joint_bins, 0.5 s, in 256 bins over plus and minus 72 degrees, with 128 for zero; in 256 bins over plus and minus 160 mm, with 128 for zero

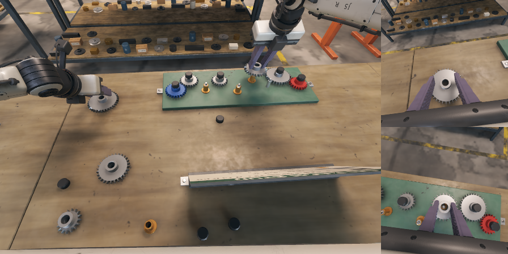R joints 96 26 -107 54 -85 64 25, 699 -243 909, 34 2 -94, 6 -100 0, 31. L joints 85 57 -103 103 45 -53 -112, 610 302 865, 64 4 -77, 6 -100 0, 54. Torso joints 343. Base. Camera 144 -1 1302, 59 -1 -81, -1 -100 0

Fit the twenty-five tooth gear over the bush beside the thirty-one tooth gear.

126 129 128 130 127 125 130 0 127 128 128 128 127 129 129 107 128 128 128 128
